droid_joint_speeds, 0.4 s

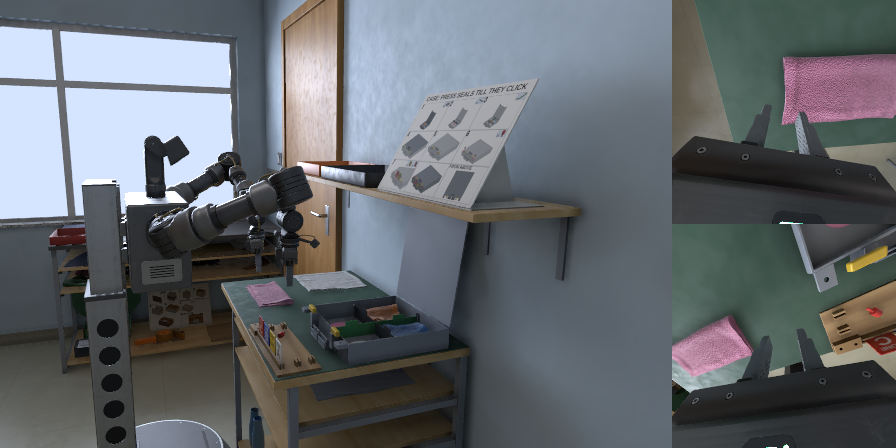R joints 118 33 -110 125 -69 17 16, 441 -201 915, 0 7 -100, -26 -96 -7, 35. L joints 120 27 -126 126 -52 8 -13, 439 184 861, 2 -10 -100, -28 -96 8, 35. Torso joints 616. Base. Camera -53 -1699 1381, 40 90 -17, 91 -40 1

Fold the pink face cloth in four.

[0.06, 0.14, -0.06, -0.06, -0.05, 0.06, -0.69, 0.68, -0.04, 0.05, -0.01, -0.08, 0.06, 0.04, 0.42, 0.68, 0.000, 0.000, 0.000, 0.000]
